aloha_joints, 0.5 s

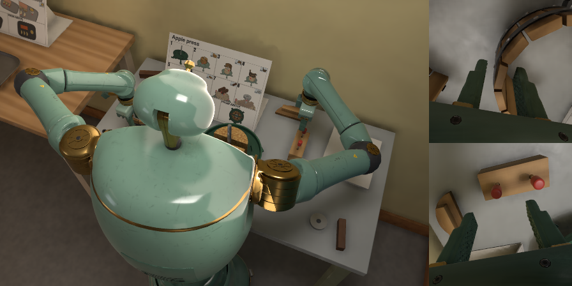R joints 64 52 -59 94 109 -116 -5, 499 -326 916, 0 0 -100, -98 19 0, 60. L joints 97 58 -119 109 100 -74 152, 421 307 856, -1 1 -100, 98 -22 -1, 33. Torso joints 338. Base. Camera -357 -201 2015, 53 13 -84, 21 -98 -2
[1.691, 1.014, -2.083, 1.910, 1.747, -1.295, 2.653, 0.30, 1.109, 0.905, -1.037, 1.639, 1.897, -2.021, -0.082, 0.54, 0.338, 0.000, 0.000, 0.000]

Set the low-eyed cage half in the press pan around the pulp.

[1.691, 1.013, -2.083, 1.908, 1.749, -1.296, 2.652, 0.30, 1.087, 0.901, -1.026, 1.614, 1.864, -1.990, -0.124, 0.54, 0.338, 0.000, 0.000, 0.000]
